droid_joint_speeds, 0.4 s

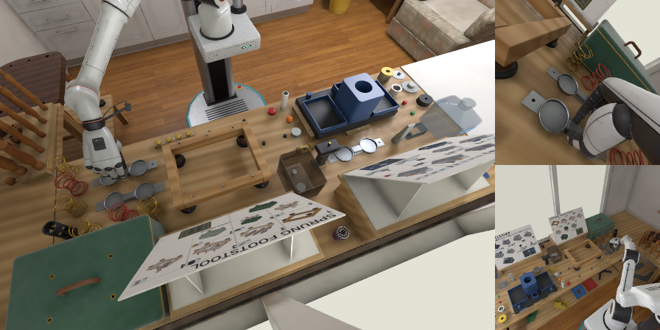R joints 53 57 64 30 42 -93, 612 -572 25, -1 -14 -99, 100 -4 -1, 4, tips 22 48 176, 22 86 178, 9 62 99, -14 57 88, -30 57 79. Torso joints 515. Base. Camera 1149 -249 798, -44 15 -89, 36 93 -2

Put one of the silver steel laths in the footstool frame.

[-0.13, -0.39, 0.31, -0.39, -0.31, 1.01, 1.00, 0.000, 0.000, 0.000, 0.000, 0.000, 0.000, 0.000, 0.000, -0.011, 0.001, 0.003, -0.013, -0.002, 0.003, -0.009, 0.000, 0.000, 0.000, 0.000]
